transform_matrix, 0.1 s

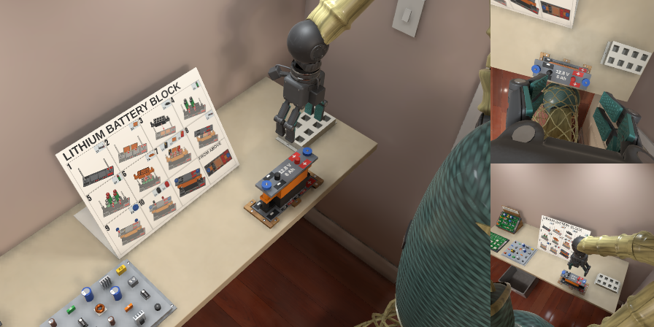R 506 -193 1091, 0 0 -100, -35 -94 0, 90. Camera 238 683 1964, 28 -60 -75, -91 -42 0
matrix: 0.938 -0.348 0.000 0.506 -0.348 -0.938 -0.004 -0.193 0.001 0.004 -1.000 1.091; gripper: 0.090

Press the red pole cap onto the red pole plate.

done
